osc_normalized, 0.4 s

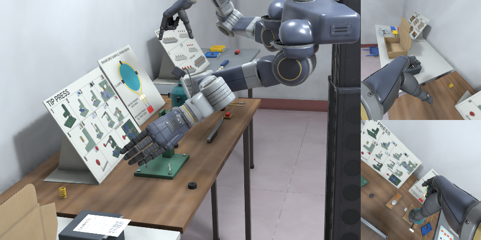R 449 -244 362, 0 0 -100, 100 -4 0, 67, tips 15 -10 124, 15 102 125, 6 43 74, -10 40 66, -22 39 60. L 494 408 212, 71 -33 -62, -42 -91 0, 96, tips 15 12 123, 21 -106 124, 4 -106 125, -13 -107 122, -28 -104 102. Base. Camera 257 1651 714, 10 -94 -33, -99 -8 -6

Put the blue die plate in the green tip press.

[-0.055, -0.307, -0.154, 0.015, -0.050, -0.404, -0.30, 0.001, 0.010, -0.004, 0.000, 0.000, 0.000, 0.000, 0.000, 0.000, 0.000, 0.000, 0.000, 0.006, 0.000, -0.003, -0.013, 0.009, 0.005, 0.000, -0.009, 0.007, -1.00, 0.000, 0.000, 0.000, 0.000, 0.000, 0.000, 0.000, 0.000, 0.000, 0.000, 0.000, 0.000, 0.000, 0.000, 0.000, 0.000, 0.000, 0.000]
